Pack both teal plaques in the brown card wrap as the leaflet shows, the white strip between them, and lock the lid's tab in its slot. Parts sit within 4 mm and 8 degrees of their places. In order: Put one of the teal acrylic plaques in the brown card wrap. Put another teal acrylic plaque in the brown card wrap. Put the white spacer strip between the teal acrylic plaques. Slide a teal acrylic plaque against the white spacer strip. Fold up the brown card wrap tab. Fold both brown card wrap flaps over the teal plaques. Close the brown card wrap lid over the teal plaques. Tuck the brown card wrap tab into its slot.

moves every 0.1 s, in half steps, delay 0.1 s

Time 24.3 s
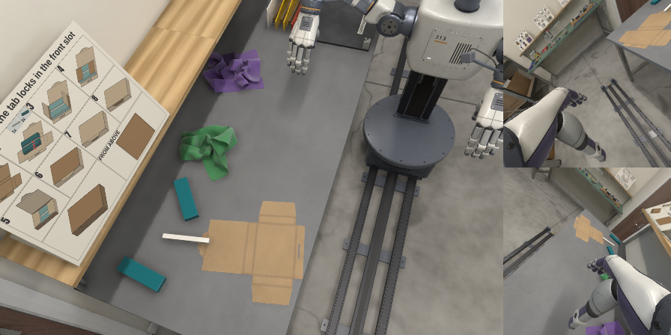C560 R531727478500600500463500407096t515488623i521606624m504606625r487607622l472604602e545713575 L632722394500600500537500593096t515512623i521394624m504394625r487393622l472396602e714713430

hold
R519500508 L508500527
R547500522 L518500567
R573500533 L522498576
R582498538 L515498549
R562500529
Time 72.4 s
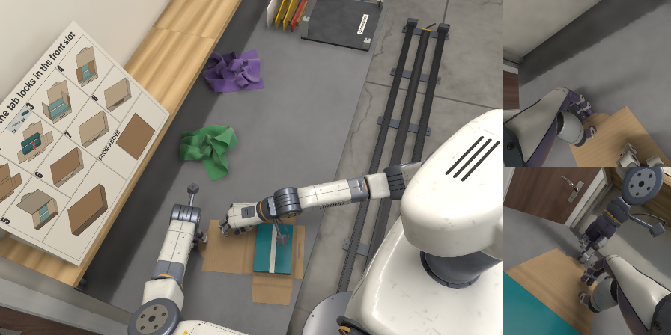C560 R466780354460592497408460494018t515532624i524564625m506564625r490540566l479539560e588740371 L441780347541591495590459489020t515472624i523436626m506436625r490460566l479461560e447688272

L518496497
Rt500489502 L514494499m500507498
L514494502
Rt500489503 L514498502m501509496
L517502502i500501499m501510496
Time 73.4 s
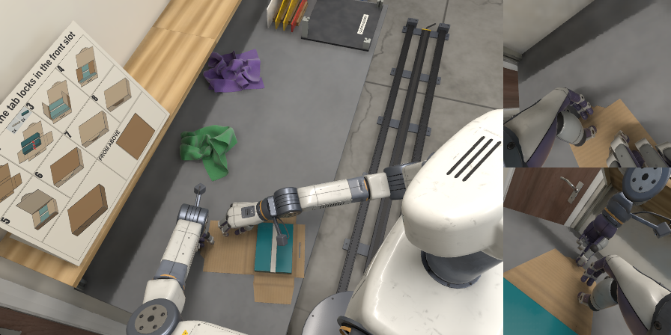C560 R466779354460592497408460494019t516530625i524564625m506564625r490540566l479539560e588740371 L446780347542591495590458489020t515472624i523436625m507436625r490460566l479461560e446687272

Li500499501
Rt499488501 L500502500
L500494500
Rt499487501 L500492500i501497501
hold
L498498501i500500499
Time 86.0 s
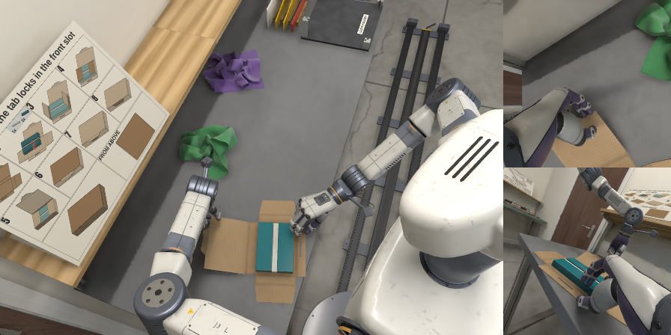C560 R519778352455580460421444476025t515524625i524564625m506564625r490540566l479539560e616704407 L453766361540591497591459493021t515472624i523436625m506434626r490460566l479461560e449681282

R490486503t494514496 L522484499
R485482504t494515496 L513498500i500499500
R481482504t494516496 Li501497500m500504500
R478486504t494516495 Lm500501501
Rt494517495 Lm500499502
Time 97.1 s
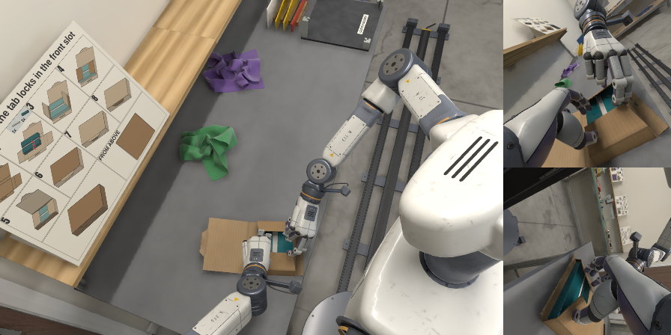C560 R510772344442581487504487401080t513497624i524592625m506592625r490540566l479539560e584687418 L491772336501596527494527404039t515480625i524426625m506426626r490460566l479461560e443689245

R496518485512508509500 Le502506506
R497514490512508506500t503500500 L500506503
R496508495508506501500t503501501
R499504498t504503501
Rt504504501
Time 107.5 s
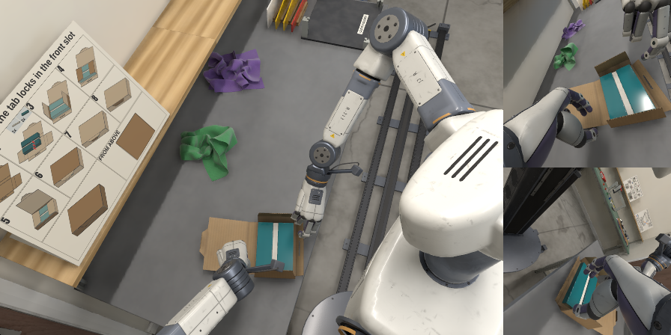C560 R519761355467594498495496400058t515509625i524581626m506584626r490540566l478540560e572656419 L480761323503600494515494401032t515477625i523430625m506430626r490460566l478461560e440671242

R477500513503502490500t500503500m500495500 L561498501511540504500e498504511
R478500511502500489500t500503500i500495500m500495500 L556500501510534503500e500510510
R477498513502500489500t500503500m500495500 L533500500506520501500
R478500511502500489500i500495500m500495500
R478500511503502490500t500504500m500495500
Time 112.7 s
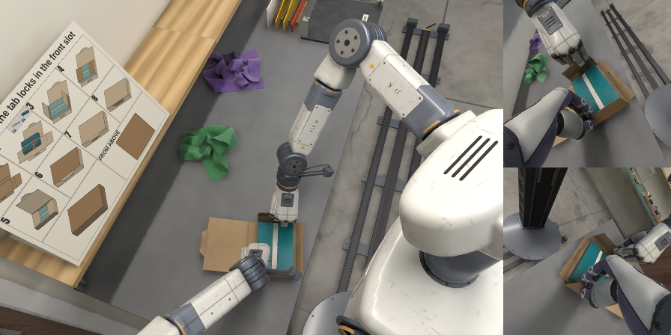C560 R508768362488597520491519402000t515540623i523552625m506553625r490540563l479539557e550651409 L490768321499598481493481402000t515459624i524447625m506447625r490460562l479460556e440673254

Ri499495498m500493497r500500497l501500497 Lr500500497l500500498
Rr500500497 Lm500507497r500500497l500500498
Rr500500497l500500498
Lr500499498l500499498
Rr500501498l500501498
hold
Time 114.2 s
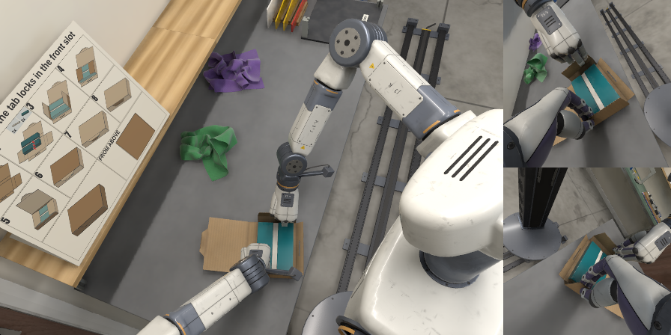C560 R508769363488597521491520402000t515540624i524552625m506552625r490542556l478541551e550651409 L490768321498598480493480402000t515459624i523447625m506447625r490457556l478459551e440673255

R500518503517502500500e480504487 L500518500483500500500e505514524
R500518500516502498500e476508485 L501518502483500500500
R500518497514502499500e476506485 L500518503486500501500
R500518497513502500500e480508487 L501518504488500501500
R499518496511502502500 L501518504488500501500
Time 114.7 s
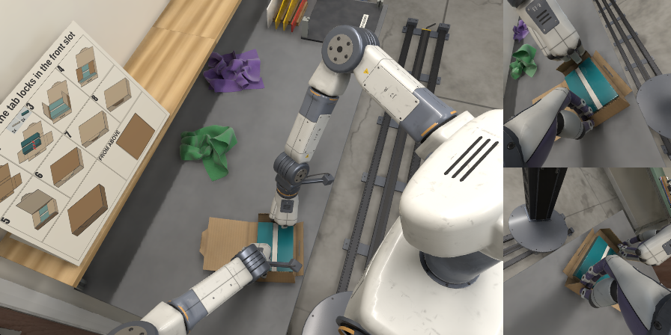C560 R508772363489593534489533406000t515540624i524552625m506552625r490543555l478542551e544653406 L490772320497594467493467406000t515459624i523447625m506447625r490457556l478459551e441674263

R499512498507502500500
R499504498
L500502500
hold
hold
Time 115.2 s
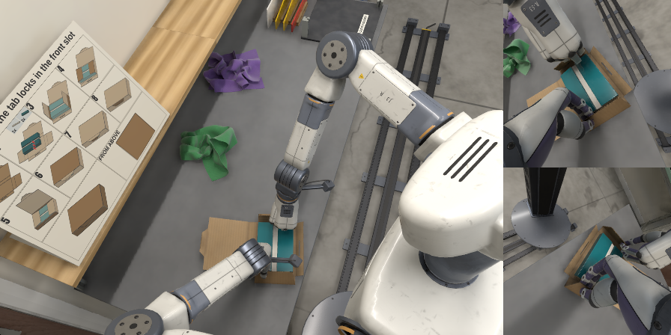C560 R508774363490592538489537408000t515540624i524552625m506552625r490543555l478542551e542654404 L490774321497593463494463407000t515459624i523447625m506447625r490457556l478459551e442675265

hold
R498494501497500500500t503516494i498494498m499491495r500500501l500500501 L500494500502500499500t502483494i499507497m499509495
R498486501494500502500t504528487i497488495m499486492e522502516 L500488500506500498500t504472486i497513494m499514491r500500501l500500501
R500482500491500502500t506535480i496484492m498482488e534506525 L500482500509500498500t505464479i496517491m499518488
R500484500488498501500t506535480e534510525 L500482500510500500500
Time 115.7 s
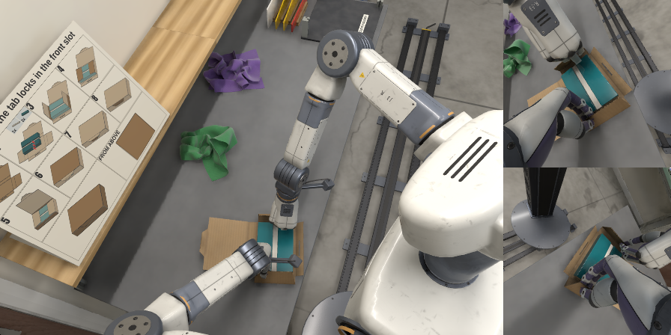C560 R508772363489593536489535407000t514541623i523551625m504552625r490543556l478542551e546654407 L490773321498594465493465407000t515458624i523448625m505448625r490457557l478458552e441674263

R502486499487498500500t507535480i496484492m501481488e537512525 L500484503512500499500i496517491m499518489r500500499l501500499
R500486500488498501500t504527486i497488494m499485491e539518525 L500488503513500500500t504473486i496513494m499514492l500500499
R500490500488498501500t501510496i499495498m499495497e542526526 L500492500512500499500t501490496i498505498m500505497r500500499l500499500
R500494500488498501500t500499500i501500500m499500500e540532523 L502494499512500499500t499501500i499499500m499499500r500500501l500500501
R501500502490500500500t499497500i500502500m499503500 L500498497512500499500t499503500i500497500m498497500r500500501
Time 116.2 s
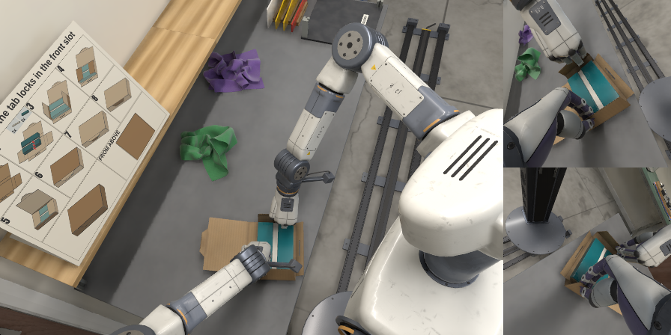C560 R508769362488596527490526404000t515540623i524552625m506553625r490543557l478542551e555659412 L490769321498596474493474404000t516459624i524447625m507447625r490457556l478458551e440675257

R500500503490500500500t500501500i499500500m499500500e537534519 L500500497510500500500t499500500i499500500m499500500
R500500503490498500500t500499500i500502500m500502500 L499500498510500500500t500501500i500498500m499499500
R500500503488498501500t500491500i500510500m500510500r500499502l500499501e536534515 L499500498510500500500t500509500i500491500m500491500r500501502l500501501
Rt500488500i500511500m501511500r500498504 Lt500512500i500490500m500490500r500502504
R500500500t500492500i500509500r500499504l501498505 Lt500509500m501492500r500501504l501502503
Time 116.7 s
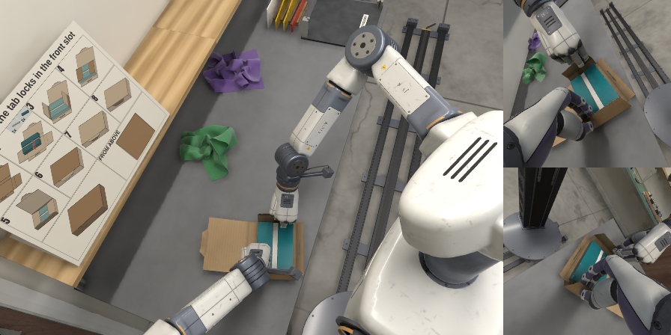C560 R508769363487597518491517402010t515534624i524558625m505560625r490542558l478541552e562666416 L490769321498598482493482402010t515466624i524440625m505441625r490458558l478459553e440677251

Rm501503500r500500504l500500504 Lr500500504l501501503
Ri500502500r500500504l500499503 Li500499500r500500504
Rr500500502l500500502 Li500499500m500499500r500500502l500500502
R503498498494500502500t500498500i500503500m500503500r499500502 L501498502506500498500i500498500m500498500r500500502
R508494494485498506500l501500502 L502494503516500498500t500501500r500500502l500500502
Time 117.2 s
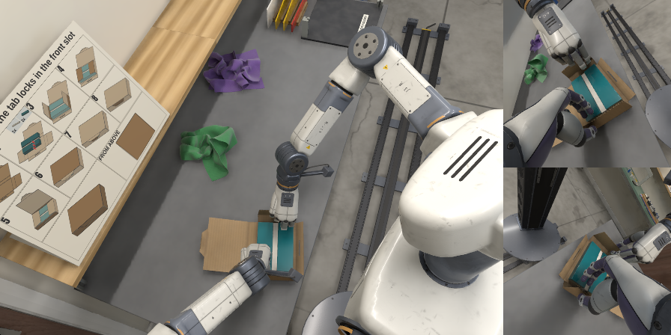C560 R508769362487598518491517402022t515528624i524565625m506565625r490542563l478540557e563666416 L490769321498598483493483402022t515472624i524435625m506435625r490459564l478460556e440677250

R511492492477496513500t500496500i500505500m500505500 L502492503524500499500t500502500i500498500m500498500
R513492490474494515500r500499501 L501492504527500499500r500501501l500500502
R510494487476494515500t500495500i500505500m500505500l500500501 L500494510526500498500t500502500i500498500m500498500
R507496482478494517500 L500496517523500497500l501500501
R503498478480494517500t501495500i500505500m500505500r500499501 L501498522523500497500t500503500i500497500m500497500
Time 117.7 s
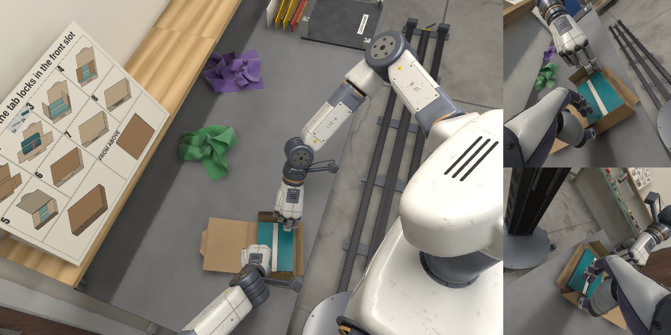C560 R510768359477597500494499400035t514522624i524572625m506572625r490541565l478539559e577676419 L490768324500600501493501400027t515475624i524432625m506432625r490460566l478461559e442684239

R503500475482494519500 L501498524522500499500
R503500475484494519500t500495500i500505500m500505500 L501500522519498498500t500503500i500497500m500497500
R505502474486496521500m500503500 L503502520517500500500
R503504475487496520500t500495500i500505500m500505500 L502504519516500498500t500502500i500498500m500498500
R503508475490496520500m500503500 L500504520514500499500
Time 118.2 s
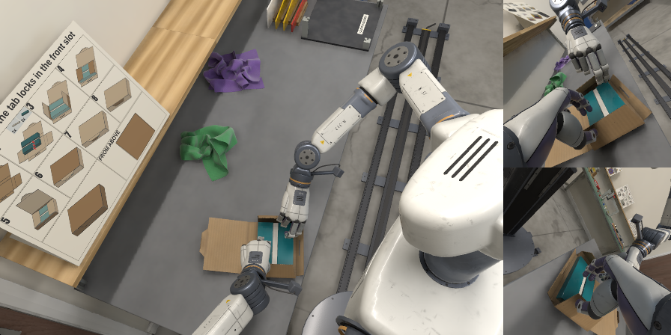C560 R510767354464592487499486401047t515516624i524578625m506578625r490540566l478539559e584683419 L491768329501599516493516401035t515478624i524429625m506428625r490460566l479460559e444690235

R505510476493496518500t501494500i500505500m500505500 L500506517514500499500t501502500i500498500m500498500
R503510478498498517500t500495501 L501508514510500500500
R503510478500500517500t500493500i500505500m500505500 L500510513507500500500
R501512479502502516500t500494500 L501510514507500500500t500501501
R503516480504502515500t501493500i500505500m500505500 L502512513e506516505
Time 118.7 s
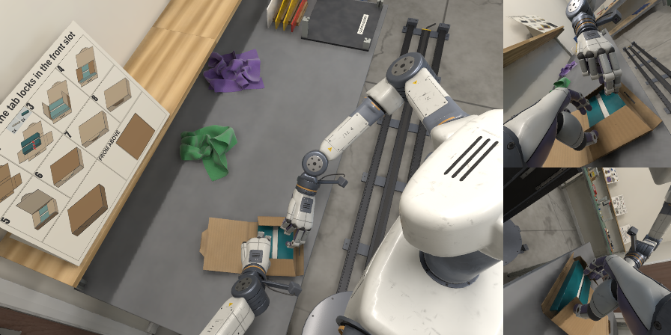C560 R510769347450585482504482402064t515506624i524585625m506585625r490540566l478539559e590691417 L491769333502597525493525404040t515481624i524426625m506426625r490460566l479460559e447696233

R501518479506504515500t501494500m500504500 L501516512e504514509
R503520480508504514500t501493500i500505500m500505500 L500516510t500499500e504512509
R501520482510506513500 L500516507e505512506
R497516482510508510500t501495500i500504500m500505500 L501512504e504508505
R495512484510508507500m500503500 Le501506502
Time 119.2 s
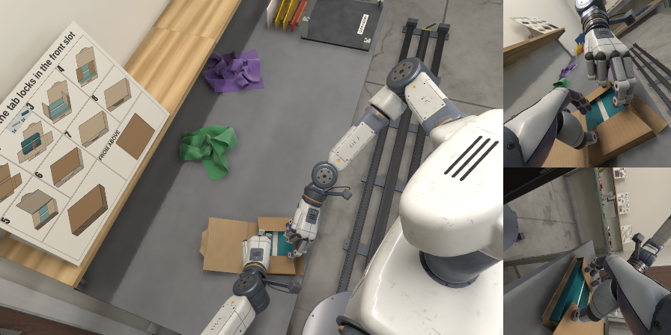C560 R510773344441580489503488401079t514497624i524591625m506591625r490540566l478539559e590693416 L491772336502596527493527404040t515481625i524426625m506426625r490460566l479460559e448699235

R497508492510508503500t502500500
R500504500t501502500
Rt501503500
Rt501503500
Rt501503500
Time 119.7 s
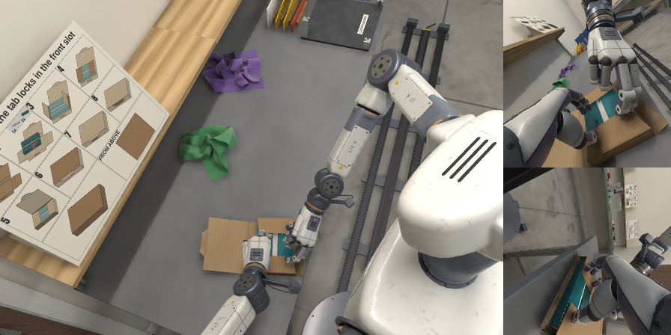C560 R510775342438579496498494400083t515496624i524594625m506594625r490540566l478539559e578685417 L491773336502596527493527404039t515480625i524426625m506426625r490460566l479460559e448700235

R500500500t502503501
Rt502503501 Lt501500499
R499500498
R499500498
Lt500501500
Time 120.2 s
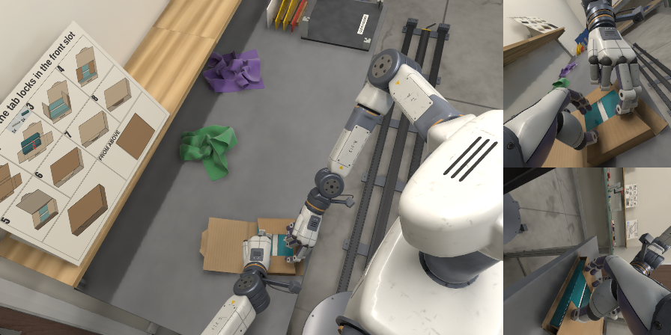C560 R510775342438579496498494400080t516499625i524594625m506594625r490540566l478539559e578685417 L491773336502596527493527404039t515480624i524426625m506426625r490460566l479460559e448700235

R499500498
Rt500501500
Lt500501501
hold
R500500497
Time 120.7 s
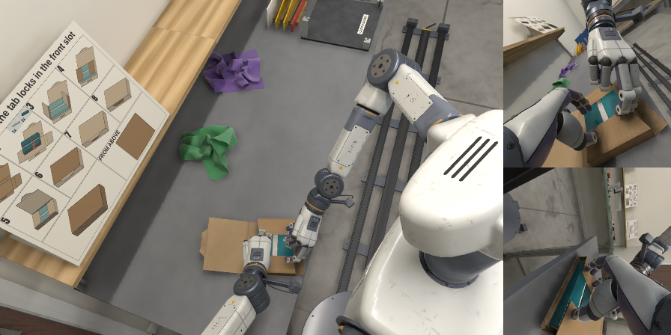C560 R510774342438579496498494400079t515500625i524594625m506594625r490540566l478539559e577685417 L491773336502596527493527404039t515480624i524426625m506426625r490460566l479460559e448700235

R500500493 L500498500
L498486497497498500500
L495468494490498500500
L483464488483490498500
Ri500501500 L469474486479480496500e478448514
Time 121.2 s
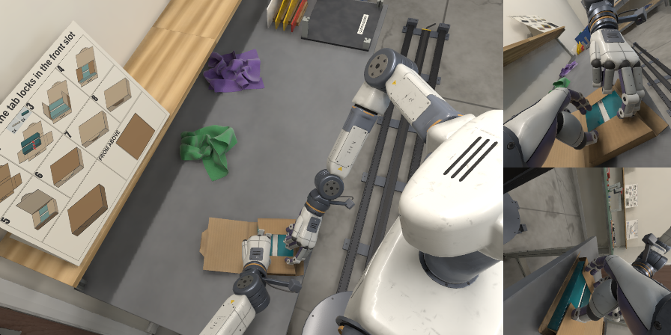C560 R510774341438579496498494400079t515500624i524594625m506594625r490540566l478539559e575684417 L491770335502597525494525403040t515481625i524426625m506426625r490460566l479460559e447697235

R500502500 L454488482478470494500
L445494484481468494500
L442498483480466493500
Ri500500501 L440498483480464493500
Rt501500500 L442498483480462493500
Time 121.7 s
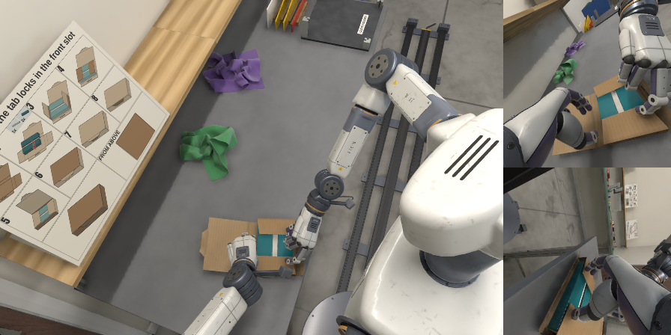C560 R510774341438579496498494400079t515500624i524595625m506594625r490540566l478539559e575684417 L479767331503600508519507402040t515481625i524426625m506426625r490460566l479460559e443687237

L441500485481464494500
L441500485481464494500e492476509
L440498483480464493500
Ri500499499 L442500483480464493500
L441502485480464493500
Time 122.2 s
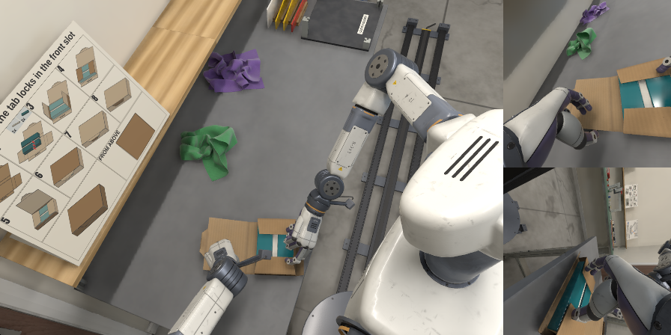C560 R510774341438579496498494400079t515500624i523595626m506594625r490540566l478539559e575684417 L465767326509599493547490412040t515481625i524426625m506426625r490460566l479460559e442682238

L440506487481464492500
Rt501499500 L442510493480466490500
L444518499480466487500
Ri501499500 L445524504481468484500
L447530510482468483500
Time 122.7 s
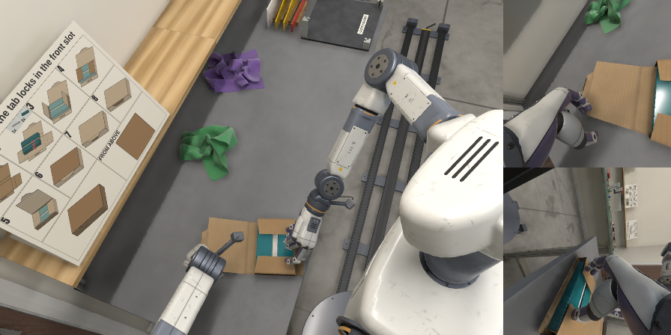C560 R510774341438579496498494400080t515499624i523594625m506594625r490540566l478539559e575684417 L454768323519597482566474430040t515481625i524426625m506426625r490460566l479460559e441680241

L448536514481470482500e500508550
Ri500500501 L461530515486476485500
hold
L495504504
hold
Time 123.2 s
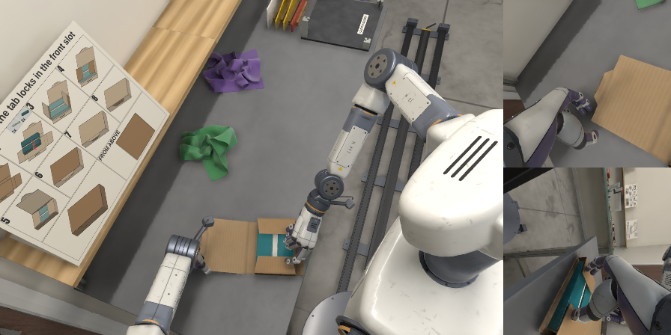C560 R510774341438579496498494400080t515499624i524594626m506594625r490540566l478539559e575684417 L444775326535591477575458449040t515481625i524426625m506426625r490460566l479460559e441682250

hold
Rt502501500
Li500499500
L506500501
L516500501m500499500
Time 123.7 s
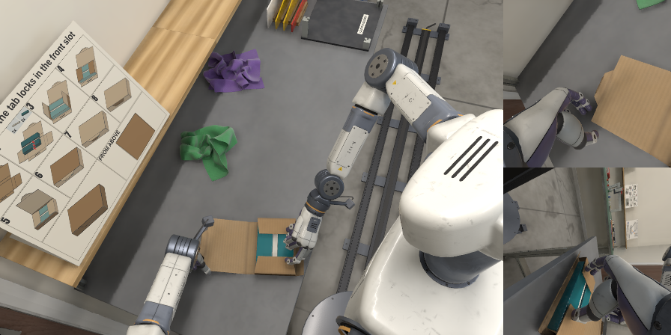C560 R510774341438579496498494400080t515499624i524594626m506594625r490540566l478539559e575684417 L444775326535591477575458449040t515481625i524426625m506426625r490460566l479460559e441682250

Ri501499499 L527498499t500501500i500499500m500498500
L536492501m500499500
Rt501501500 L537474499499502498500t500503500i500497500m500497500
L534454499498502497500t500501500i500499500m500499500
L535438496498504497500t500504500i500496500m500496500
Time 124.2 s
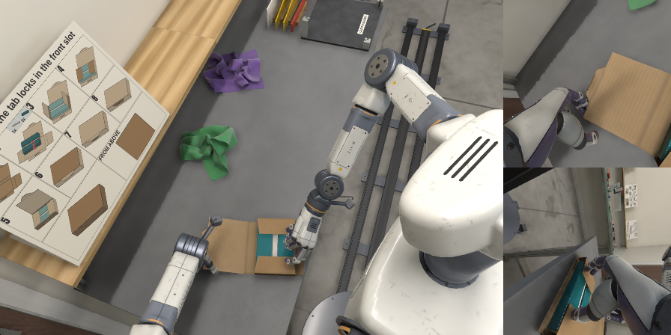C560 R510774341438579496498494400079t516499624i524594625m506594625r490540566l478539559e575684417 L451772326535591476575458448044t515483625i524423625m506423625r490460566l479460559e441681249

L541432494498506497500t500501500i500499500m500499500e492460493
Ri500500501 L554426495498510497500t500505500i500495500m500495500e493460498
Rt500501500 L565422493496512495500t500501500i500498500m500499500
L578424494494516495500t500506500i500494500m500495500
Rt500500501 L585434493494520495500t500501500i500498500m500499500
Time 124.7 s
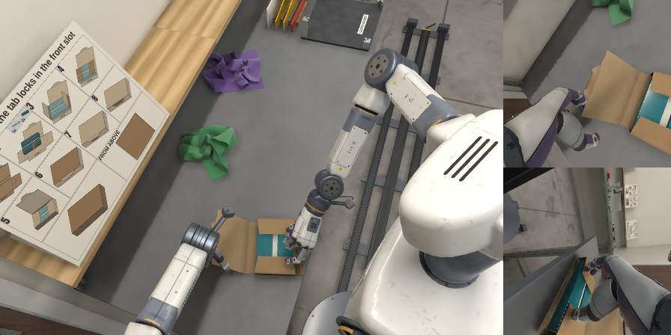C560 R510774341438579496498494400079t515500624i524594626m506594625r490540566l478539559e575684417 L461757324536590473571455445052t515486625i524418625m506419625r490460566l479460559e440674248

Rt501500500 L591448494494526495500t500506500i500494500m500495500
Rt501500500 L595462493494530492500t500502500i500498500m500499500
Rt500500499 L595476493494532492500t500506500i500494500m500495500e501490542
L594490494494536495500t500502500i500497500m500498500
L589502495494538495500t500505500i500494500m500495500
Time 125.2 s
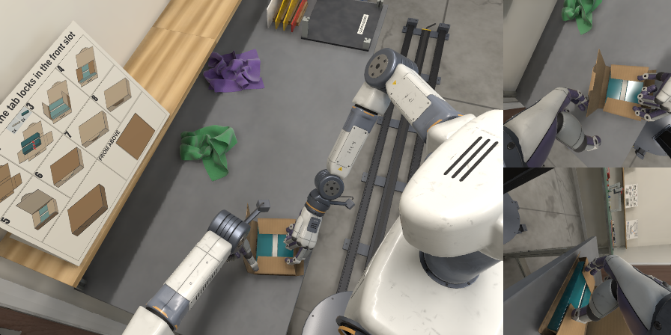C560 R510774341438579496498494400079t515499624i524594626m506594625r490540566l478539559e575684417 L485745322532586461554449433065t515493625i524410625m506414625r490460566l479460559e440670257

Rt500500501 L584512499494540495500t500503500
Rt501500501i500500499 L555526513495536496500t500504500i500495500m500495500
L513542538499532498500t500503499
L479552558500526500500t500504499i500496499m500496500
L462556566500522500500t500503500e514520542
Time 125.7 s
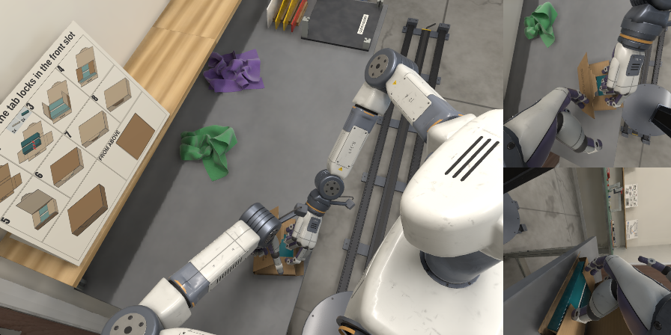C560 R510774341438579496498494400080t515499625i524594625m506594625r490540566l478539559e575684417 L497749324521584450533446423076t515497625i524404625m507409625r490460566l479460559e442673268

L462552559503506500500t500504500i500496499m500496500
Ri500500501 L467546543507484502500t500501500i500499500m500499500
L472540529511468504500t500503500i500497500m500497500
L471536522511462504500t500501500i500500501m500499500
L473538523504460502500t500503500i500499500m500497500
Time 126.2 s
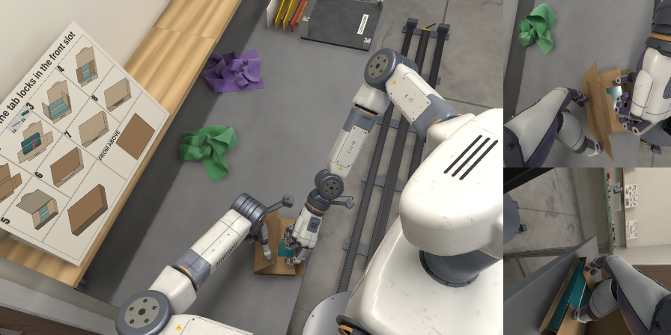C560 R510774341438579496498494400080t515499625i524595626m506594625r490540566l478539559e575684417 L489761337522586454537449422086t514503624i523399625m507404625r490460566l479460559e445680273

Rt501499500i500501500m500501500 L475538527498464497500t501502500i500502501
R508498501500498500500 L481540532488468491500t501502500
R525494503499496498500t501498500i500502500m500502500 L484538532485472486500
R542492503496492495500 L489530526487480490500i500501500
R555490506494488492500t501500500m500499500 L495516514494488495500
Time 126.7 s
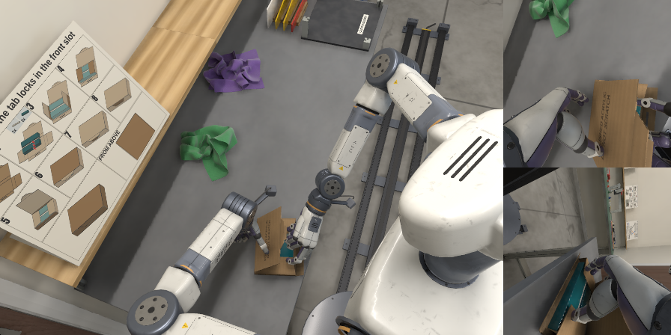C560 R512774341439579495500493400083t515497624i523596626m506595625r490540566l478539559e581685418 L484770343539582457553442438089t515506624i523401626m507402625r490460566l479460559e448687277

R560492510490484487500t501506501i500498500m500497500 L502508503505492506500e501496504
R561496514485478484500t500517501i500492501m500491500r500501498l501500498 L508508497514492515500t501499501
R552500516478474481500t501527500i500487501m500487499r500500497 L511512492520492523500t502499501
R540504517476474481500t500500499i500497499m500498500r500500501l500500501 L511514492524490525500
R526510518473476481500t500493499i500500499m500501500 L513514490525490526500t501498500
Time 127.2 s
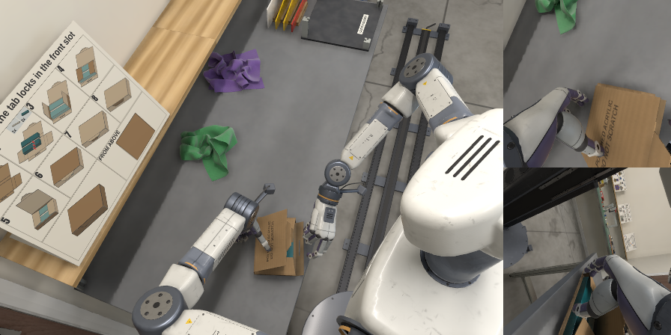C560 R526773343451584477514481403053t516517625i523586626m506585625r490540564l479539558e600692416 L485773344534587465562451439089t516506625i523402625m507402625r490460566l479460559e448687276

R512514519473478481500t499494499m500501500r500500502 L512514493525490526500
R500518520473478481500m500498500 L511510494519492518500
R493518520473478481500t500502500i500498500m500498500 L508506497510496510500
R494516515478484484500i500496500m500498500
R496508508t500499500 L500502500
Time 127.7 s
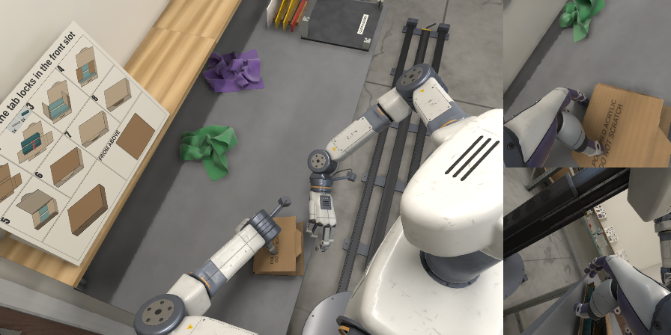C560 R529776346468582453526460412062t515510624i523588625m506586625r490540566l478539560e595698414 L487775343522596481572470437087t515504624i523402625m507402625r490460566l479460559e448690274

Lt499500500
hold
hold
hold
R497500502
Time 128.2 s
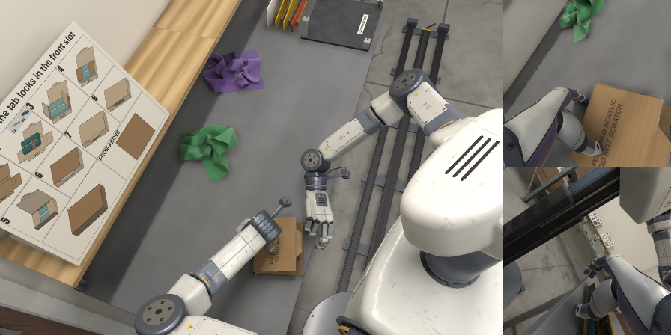C560 R529777347473581448527454415060t515509624i523585625m506585625r490540566l478539560e592700413 L487775343522596481572471437087t515504624i523402625m507402625r490460566l479460559e448690274

R488502504
R478502504
R474500505 L503500500501500502500
R475496504 L506502501501502502500
R480492503 L511502502502504503500
